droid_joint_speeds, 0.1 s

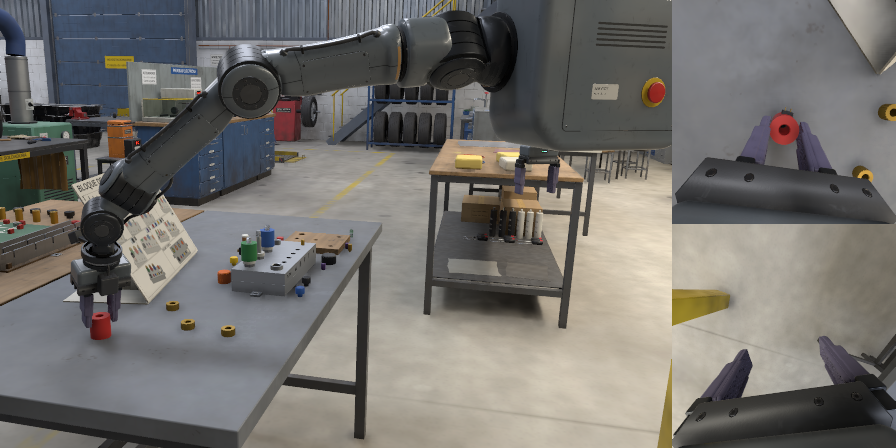R joints 101 43 -116 93 -71 7 139, 518 -289 205, 0 0 -100, 0 100 0, 94. L joints 57 82 -124 46 -9 31 -70, 261 844 43, 27 11 -96, 38 -93 0, 38. Torso joints 538. Base. Camera -891 730 485, 93 -29 -23, -29 -96 2

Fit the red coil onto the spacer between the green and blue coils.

[0.00, -0.01, 0.00, -0.01, 0.00, 0.00, 0.00, 0.00, 0.44, 0.17, 0.03, 0.42, -0.50, -0.36, -0.19, 0.66, 0.000, 0.000, 0.000, 0.00]
